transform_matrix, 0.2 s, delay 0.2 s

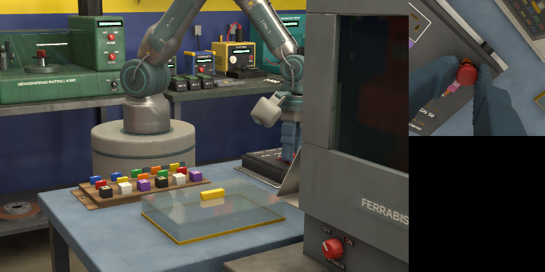R 460 244 71, 5 -10 -99, 48 -87 11, 25. Base. Camera 1660 -699 499, -85 48 -24, 49 87 0
matrix: 0.878 0.476 0.045 0.460 0.478 -0.873 -0.097 0.244 -0.006 0.107 -0.994 0.071; gripper: 0.025
base: 0.000 0.000 0.000

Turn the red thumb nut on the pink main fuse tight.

matrix: 0.991 -0.130 -0.014 0.453 -0.131 -0.986 -0.106 0.243 0.000 0.107 -0.994 0.071; gripper: 0.020
